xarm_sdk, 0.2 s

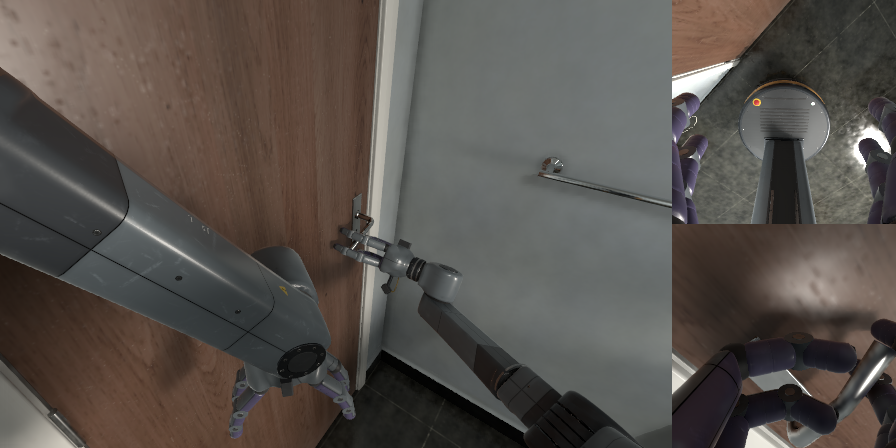R 879 -183 955, 71 70 2, -58 56 59, 33, tips 22 35 125, 22 86 169, -22 74 175, -22 26 118. L 423 11 992, 0 0 -100, 0 -100 0, 151, tips 22 88 176, 22 -88 176, -22 -88 176, -22 88 176. Camera 137 -14 1539, 81 -13 -57, -16 -99 0
right.set_servo_cartesian([878.6, -183.3, 954.8, 88.2, 53.7, 133.4])
right.set_gripper_position(183)
right.move_thumb(22.1, 34.7, 124.7)
right.move_index(22.1, 86.5, 168.8)
right.move_middle(-22.1, 73.6, 175.1)
right.move_ring(-22.1, 25.7, 118.2)
left.set_servo_cartesian([423.2, 11.3, 992.0, -180.0, 0.0, 0.0])
left.set_gripper_position(850)
left.move_thumb(22.1, 87.6, 175.9)
left.move_index(22.1, -87.7, 175.8)
left.move_middle(-22.1, -87.7, 175.8)
left.move_ring(-22.1, 87.7, 175.8)

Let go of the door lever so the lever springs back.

right.set_servo_cartesian([874.4, -178.8, 959.6, 88.5, 46.9, 133.6])
right.set_gripper_position(199)
right.move_thumb(22.1, -38.4, 174.7)
right.move_index(22.1, 26.5, 174.8)
right.move_middle(-22.1, 45.7, 176.1)
right.move_ring(-22.1, -43.3, 176.2)
left.set_servo_cartesian([423.2, 11.5, 991.9, -180.0, 0.0, 0.0])
